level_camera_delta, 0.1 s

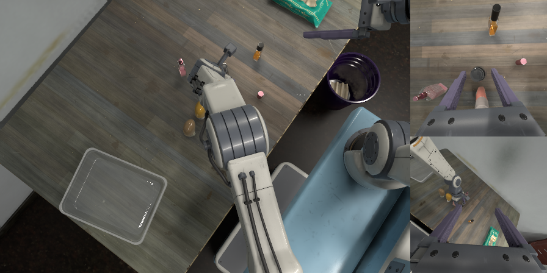R 210 623 368, -69 67 29, 9 -32 94, 80. L 55 1014 385, 22 91 35, 85 0 -53, 60. Camera 1804, 0 98 19, 100 0 0

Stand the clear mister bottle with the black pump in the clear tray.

R500500500 L500500499500500500460
